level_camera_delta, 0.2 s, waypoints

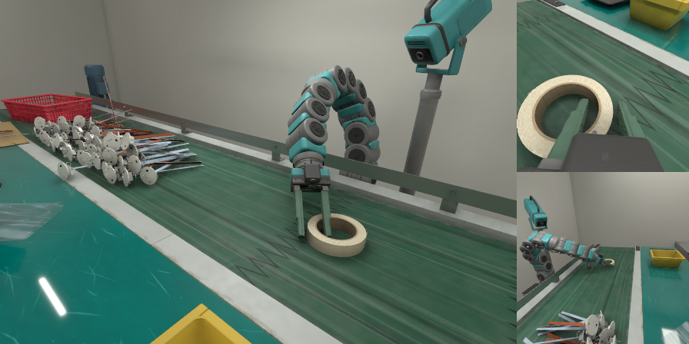R 114 328 476, -1 56 -83, -100 0 1, 40. Camera 416, 1 39 92, 100 -1 0

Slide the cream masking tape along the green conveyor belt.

R500486504500500500536
